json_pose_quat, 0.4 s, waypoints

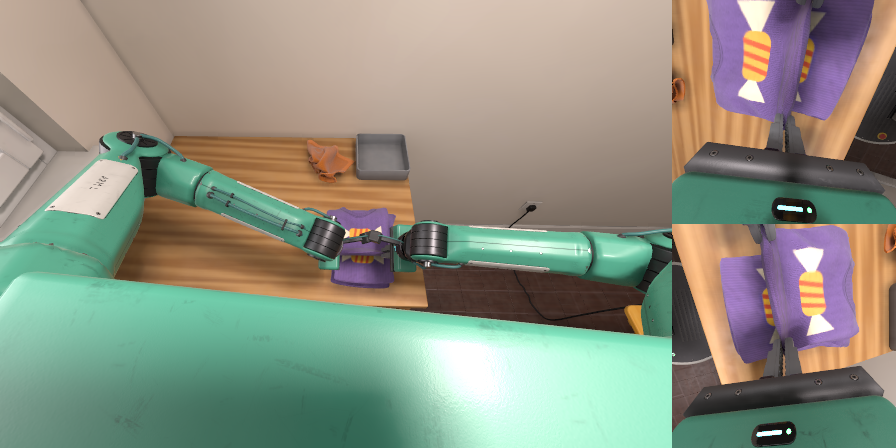R 428 -101 93, 27 26 -93, 95 7 30, 5. L 418 44 93, 31 -5 -95, -95 -7 -30, 5. Base. Head 6 60. Camera 122 6 765, 50 5 -87, 10 -99 0
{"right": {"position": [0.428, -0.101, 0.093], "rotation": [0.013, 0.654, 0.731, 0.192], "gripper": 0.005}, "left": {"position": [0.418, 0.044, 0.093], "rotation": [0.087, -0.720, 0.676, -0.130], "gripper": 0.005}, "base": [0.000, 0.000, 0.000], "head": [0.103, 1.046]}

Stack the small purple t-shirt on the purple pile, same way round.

{"right": {"position": [0.406, -0.108, 0.084], "rotation": [0.013, 0.652, 0.731, 0.200], "gripper": 0.000}, "left": {"position": [0.396, 0.036, 0.084], "rotation": [0.093, -0.721, 0.673, -0.135], "gripper": 0.000}}
